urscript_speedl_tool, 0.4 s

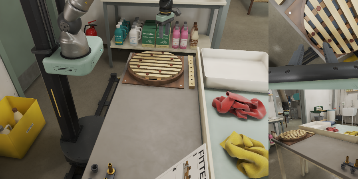R 161 536 1185, 0 100 0, -69 0 -72, 45. Base. Camera 703, -1 62 78, 100 2 0

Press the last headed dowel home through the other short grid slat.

halt
